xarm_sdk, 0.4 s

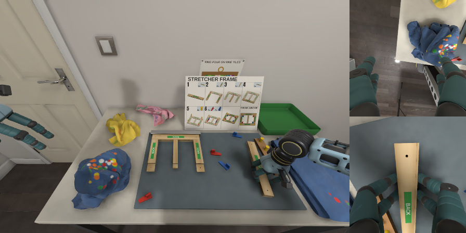R 313 -402 826, 0 0 -100, 32 95 0, 28, tips 18 -22 130, 19 22 130, -19 22 130, -19 -22 130. L 399 371 1083, 0 0 -100, 0 -100 0, 112, tips 19 66 131, 19 -66 131, -19 -66 131, -19 66 131. Base. Camera 135 -12 1358, 74 -11 -66, -14 -99 0
right.set_servo_cartesian([313.4, -401.6, 825.6, 179.8, -0.3, 161.5])
right.set_gripper_position(211)
right.move_thumb(18.5, -22.4, 129.9)
right.move_index(18.6, 21.5, 130.5)
right.move_middle(-18.6, 21.9, 130.4)
right.move_ring(-18.6, -22.1, 130.5)
left.set_servo_cartesian([399.2, 371.5, 1082.5, -180.0, 0.1, 0.0])
left.set_gripper_position(850)
left.move_thumb(18.6, 66.1, 131.0)
left.move_index(18.6, -66.1, 131.0)
left.move_middle(-18.6, -66.1, 131.0)
left.move_ring(-18.6, 66.1, 131.0)
base.move(0.0, 0.0, 0.0)

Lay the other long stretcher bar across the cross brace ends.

right.set_servo_cartesian([317.5, -373.0, 855.4, 180.1, -0.3, 155.8])
right.set_gripper_position(99)
right.move_thumb(18.5, -5.1, 124.1)
right.move_index(18.6, -7.1, 118.0)
right.move_middle(-18.6, -5.0, 119.4)
right.move_ring(-18.6, 5.4, 118.2)
left.set_servo_cartesian([399.0, 371.5, 1082.6, -180.0, 0.2, 0.0])
